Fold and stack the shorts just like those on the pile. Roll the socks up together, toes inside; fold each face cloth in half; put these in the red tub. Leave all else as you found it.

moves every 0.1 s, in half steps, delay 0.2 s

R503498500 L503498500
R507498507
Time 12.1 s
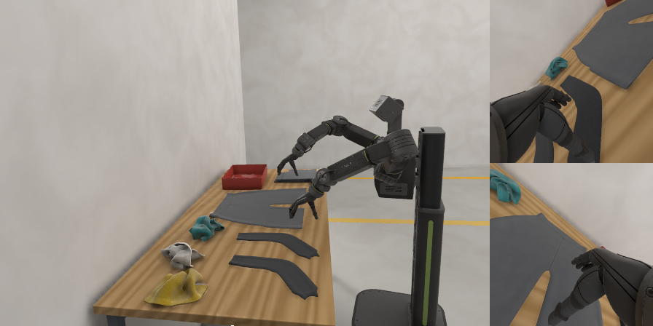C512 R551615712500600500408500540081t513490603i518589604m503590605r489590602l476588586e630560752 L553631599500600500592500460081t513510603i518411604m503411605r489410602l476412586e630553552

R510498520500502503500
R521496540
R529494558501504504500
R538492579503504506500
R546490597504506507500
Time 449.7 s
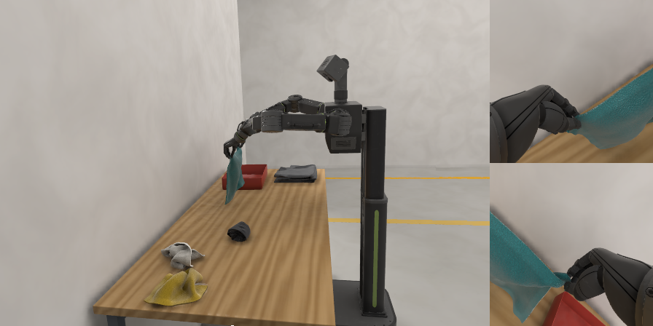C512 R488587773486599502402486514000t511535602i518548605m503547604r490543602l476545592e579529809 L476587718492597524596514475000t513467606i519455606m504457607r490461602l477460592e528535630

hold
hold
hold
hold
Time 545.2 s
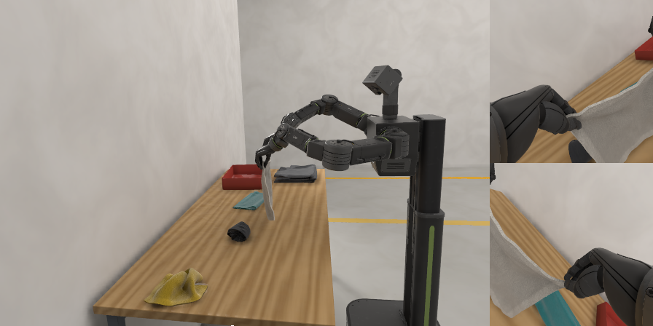C512 R527585699483598497402483503000t512539602i517548606m504546604r489542603l477543592e615530747 L514586638491596525593517468000t513468606i517456606m503457607r489461602l477460592e575559552

R504560499e484528501 L504566499
R510560499500502503500e487526501 L507566499501500501500
R520558498500502506500 L519560497501500504500
R533554494501502507500 L531554493503500506500
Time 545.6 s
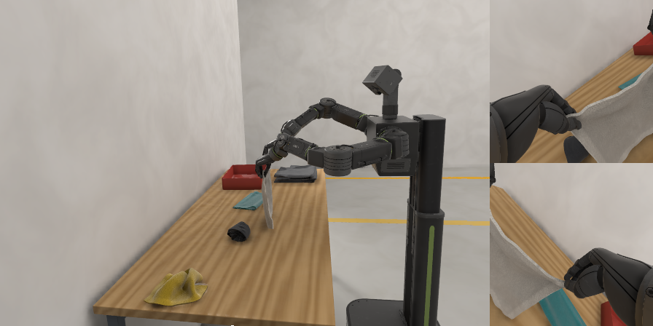C512 R527594699483598497402483503000t512539602i517548606m504546604r489542603l477543592e613534748 L514596637491596525593517468000t513468606i517456606m503457607r489461602l477460592e576564551

R546548491501500507500 L543546490504498507500
R553542489501500507500 L550542489504498507500
R556540490498500507500 L553540489503498506500
R556540490498500507500 L553538489503500506500
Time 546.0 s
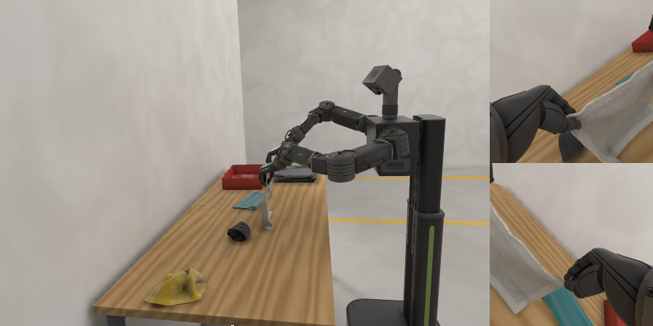C512 R532602698479598498402479503000t512539602i517548606m504546604r489542603l477543592e614539750 L520604636487596527593521469000t513468606i517456606m503457607r489461602l477460592e579569548

R554542488500500508500e511530517 L553538489501500507500e522518477
R553542489500500508500i500490497 L553540489502498509500
R554542488501500510500 L553542489502498509500
R554542488501500510500 L553540489505498509500
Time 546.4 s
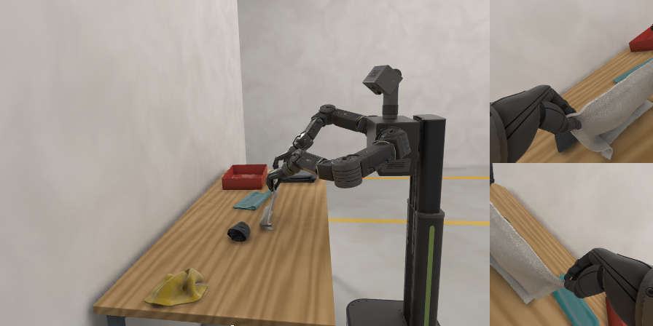C512 R540609696474597497403474503000t513539602i518548606m504546604r489542603l477543592e616544754 L527611635483595528592525469000t513468606i517456606m503457607r489461602l477460592e582572544

R556542490501500510500r500499500 L553540489505498509500
R556542490501500510500 L553540489505498509500
R556542490500500511500 L553540489504498510500
R556542490500500511500e505538509 L553540489502498509500
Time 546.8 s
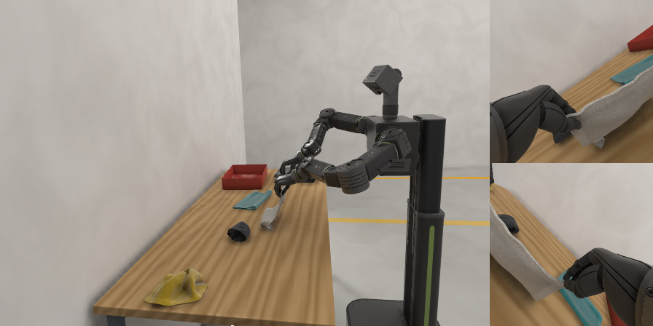C512 R548615694469595498405469503000t513538602i519547606m504546604r489542603l477543592e618551756 L535617633479593530591530471000t513468606i517456606m503457607r489461602l477460592e587577540

R556542490498500510500e505540506 L554540491502498509500
R556542490500500508500 L553540489502498509500
R554542488500500508500e508554506 L553540489504498510500e520524492
R554540488500500508500e515564508 L553538489e525524488
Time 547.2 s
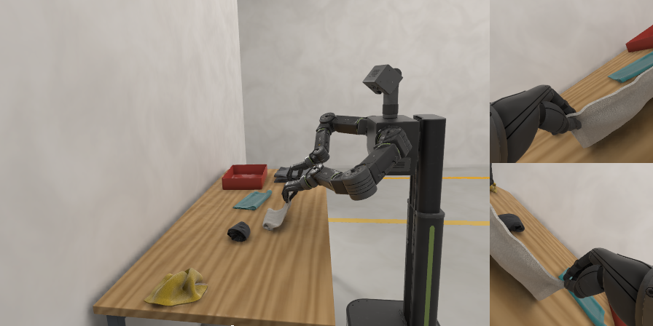C512 R557622693464593498407464503000t513539602i519547606m504546604r489541603l477543592e619557757 L543624631474591531590535473000t513468606i517456606m503457607r489461602l477460592e591581538

R554540488500500508500e521572508 L553538489504498507500e526526490
R556540490500500508500e527576508 L554538491504498507500e527528488
R556540490500500508500e529576505 L556538490502498509500
R556540490501500510500e531576501 L556538490502498509500
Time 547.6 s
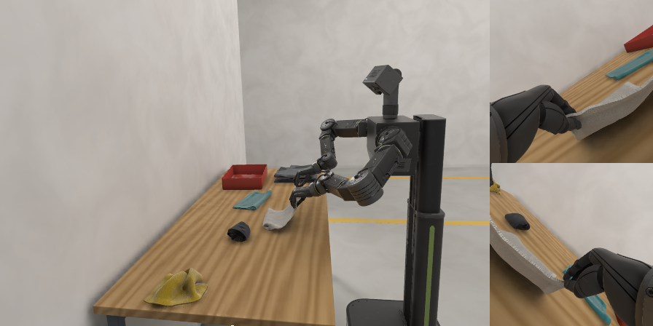C512 R565629691460591498409460504000t513539602i519547606m504546604r489541603l477543592e622568759 L551630630469590532588539475000t513468606i517456606m503457607r489461602l477460592e595585536

R556540490501500510500e533572500 L554540488502500509500
R556542490500502508500e538574500 L553540489504498507500
R556542490500500508500e540568499 L553540489504498507500
R556542490500500508500e543568496 L554538491504498507500
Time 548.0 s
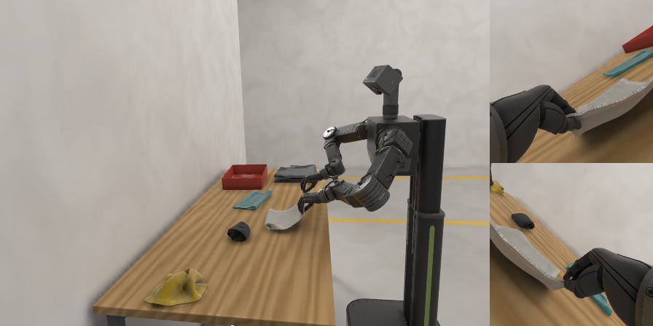C512 R573635689455589498411455504000t513539602i519547606m504546604r489541603l477543592e627579759 L559636628465588533587544476000t513468606i517456606m503457607r489461602l477460592e599589534

R556540490501500510500e544564495 L554538491502498509500
R556540490501500510500e551566494 L553538489502498509500
R551536491500500508500e554560491 L550534489502498509500
R547532492500500508500e551550494 L544530492504500507500
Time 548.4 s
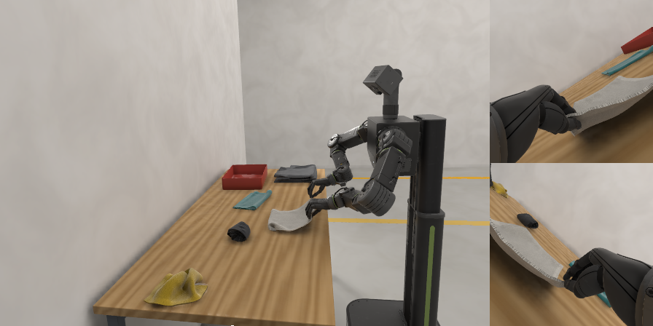C512 R581641688451587498413451504000t513539602i519547606m504546604r489541603l477543592e634590759 L567642627461585534585548478000t513468606i517456606m503457607r489461602l477460592e604594534

R537526493e540538493 L537524493503500506500
R528520496500500506500e530528494 L527518494
R519512497e519518497 L517512495
L509506498501500501500
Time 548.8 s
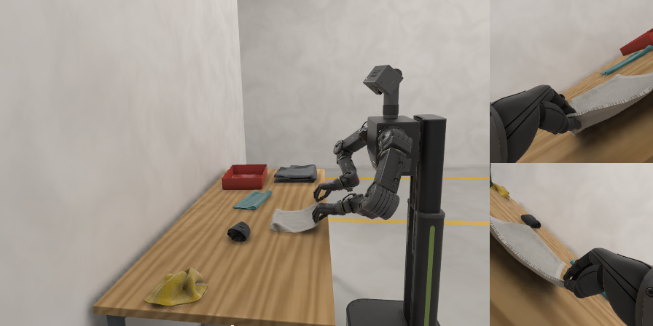C512 R587646686448585498415448504000t513539602i519547606m504546604r489541603l477543592e641597758 L573646626458583536583551479000t513468606i517456606m503457607r489461602l477460592e607597534

R504502499
hold
hold
hold
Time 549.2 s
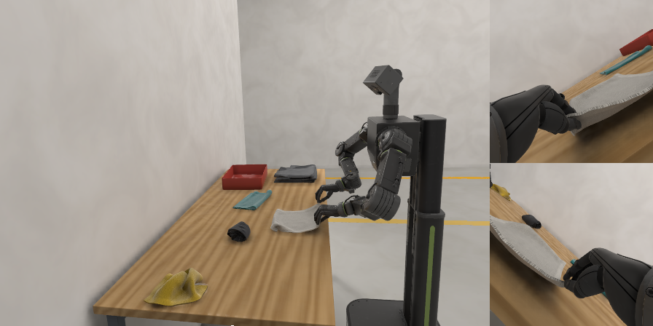C512 R588647686447585498415447504000t513539602i519547606m504546604r489541603l477543592e642598758 L573647625457583536583552479000t513468606i517456606m503457607r489461602l477460592e607597533

hold
hold
R500500497 L501500499
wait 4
B496500500
B483500500
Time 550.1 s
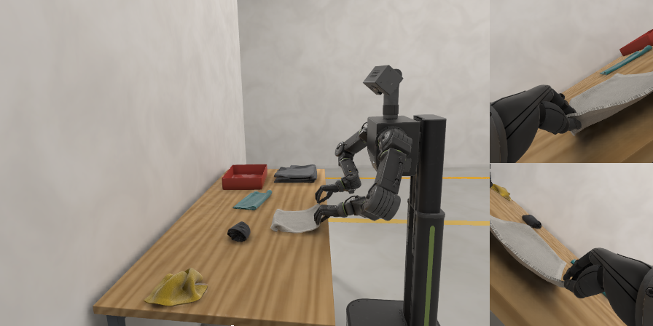C512 R588647686447585498415447504000t513539602i519547606m504546604r489541603l477543592e642598757 L573647625457583536583552479000t513468606i517456606m503457607r489461602l477460592e607597533

B467500500
B457500500
L511494498 B458500500
B469500500
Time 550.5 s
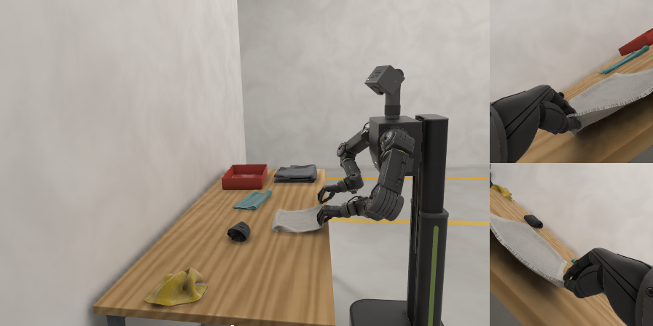C512 R596647684447585498415447504000t513539602i519547606m504546604r489541603l477543592e653598755 L581648624458583536583551479000t513468606i517456606m503457607r489461602l477460592e619597531

B486500500
hold
hold
hold
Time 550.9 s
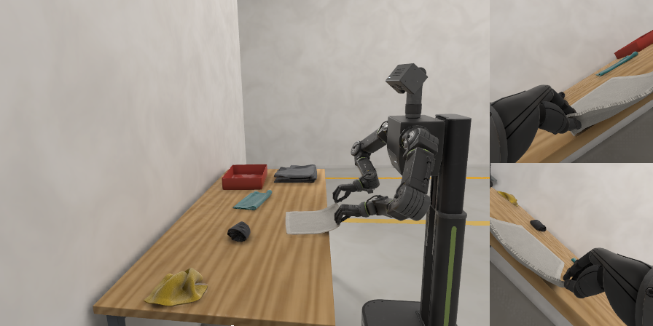C512 R609646682446584498416446504000t513539602i519547606m504546604r489541603l477543592e661598753 L594647621457583536583552479000t513468606i517456606m503457607r489461602l477460592e627597530

hold
hold
hold
hold
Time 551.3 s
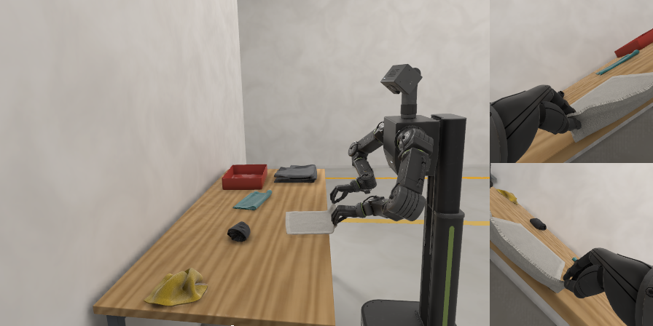C512 R607647682447585498415447504000t513539602i519547606m504546604r489541603l477543592e661598753 L592647621457583536583552479000t513468606i517456606m503457607r489461602l477460592e626597529

hold
hold
hold
hold
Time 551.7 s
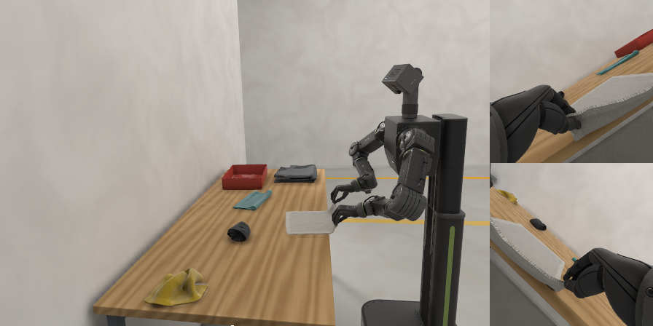C512 R607647682447585498415447504000t513539602i519547606m504546604r489541603l477543592e661598753 L592647621457583536583552479000t513468606i517456606m503457607r489461602l477460592e626597530

R497494500500500497500 L500496500499500499500
R490490501500498494500e504494504 L496492501499500496500
R483484502500498492500 L491488502498498491500
R477478505500498489500 L489484502496498490500
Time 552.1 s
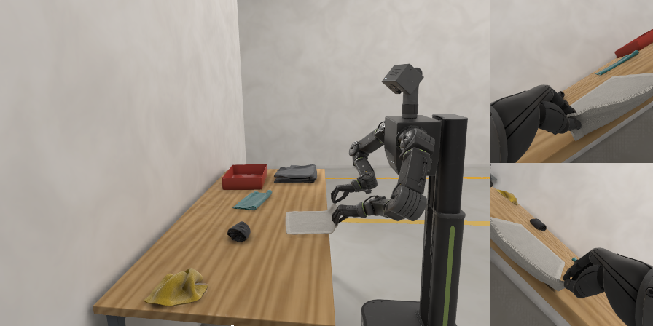C512 R607647682447585498415447504000t513539602i519547606m504546604r489541603l477543592e661598754 L592647621458583536583551479000t513468606i517456606m503457607r489461602l477460592e626597529

R469472504499498484500 L483480502495496486500
R460468507499496482500 L480476502494496481500
R456466505499496479500 L476474503492496480500
R454466507501494477500 L473474503492498480500
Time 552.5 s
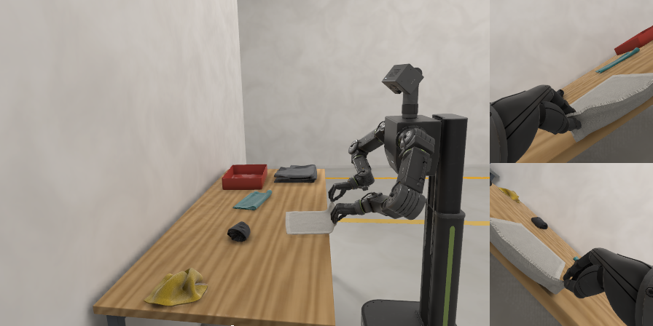C512 R603644683453588498412453503000t513539602i519547606m504546604r489541603l477543592e659594755 L590645622462586534586546479000t513468606i517456606m503457607r489461602l477460592e624595530

R453468505501494477500 L472476504494498479500
R453468505500494476500 L469476504494498479500
R450470505500496476500e460456501 L467478506492498477500
R447472505500496476500e458456498 L464478506492498477500
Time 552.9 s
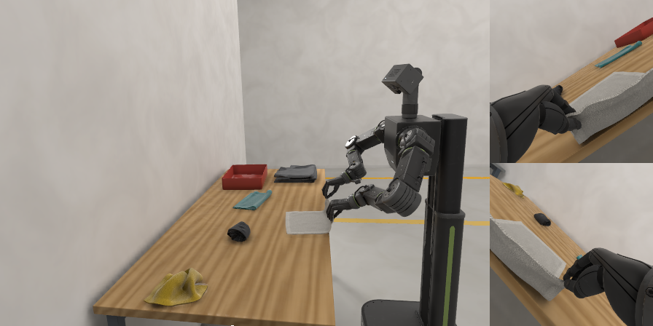C512 R596639684465593497406465500000t513539602i519547606m504546604r489541603l477543592e655588756 L586642622472591530591535479000t513468606i517456606m503457607r489461602l477460592e620591530

R446474506501498475500e454456494 L462480505491500476500
R446476506501498472500 L457480504493504474500
R445476505500498470500 L455480504491506473500
R446480503500498470500 L450482505493506471500
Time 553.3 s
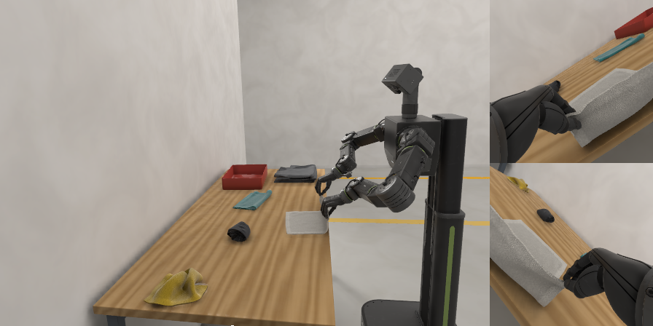C512 R588635685478597496403478498000t513539602i519547606m504546604r489541603l477543592e648582756 L580639623484595525595522478000t513468606i517456606m503457606r489461602l477460592e615588532

R445484505500500470500 L450484505493506471500
R445488505500500470500 L450488508493506471500
R445494505501500472500 L452494507494506473500
R445498505500498473500 L452498507493506474500e463478528
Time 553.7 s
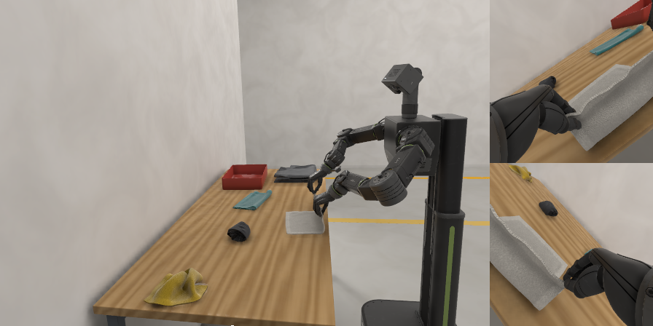C512 R579633685494600497400494497000t513539602i519547606m504546604r489541603l477543592e641577753 L573637623500598522597506475000t513468606i517456606m503457606r489461602l477460592e610583534

R445506505501498475500 L453504505494506476500e466482528
R445512505500498476500 L453508505492504477500e466486531
R446516503501500477500 L454512507494504479500e467492535
R447518505501500477500 L454516507494504479500
